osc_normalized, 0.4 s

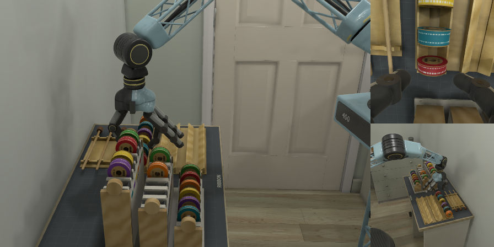R 727 -237 91, 0 0 -100, -97 25 0, 56, tips 0 -41 176, 30 123 159, 0 39 178, -30 125 157. Base. Camera 854 929 727, -20 -87 -44, -97 22 0

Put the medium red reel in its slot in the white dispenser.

[-0.005, -0.010, -0.074, 0.000, 0.000, 0.000, 0.25, 0.000, 0.000, 0.000, 0.000, 0.000, 0.000, 0.000, 0.000, 0.000, 0.000, 0.000, 0.000, 0.000, 0.000, 0.000]
